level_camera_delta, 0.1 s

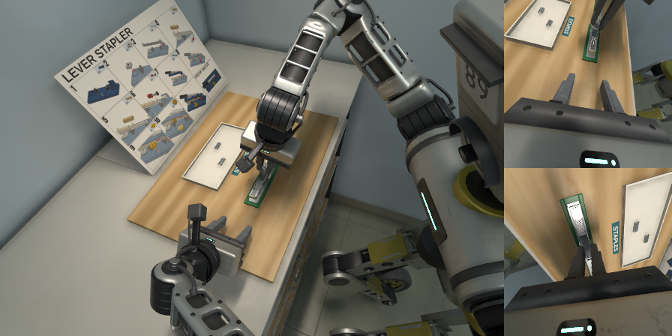R -5 543 443, -13 97 21, -89 -20 40, 12. L -71 560 301, 34 57 75, 91 0 -41, 48. Base. Camera 607, -5 78 63, 100 6 0

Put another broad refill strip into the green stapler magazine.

R500503500500500500496 L500500500 B500500500
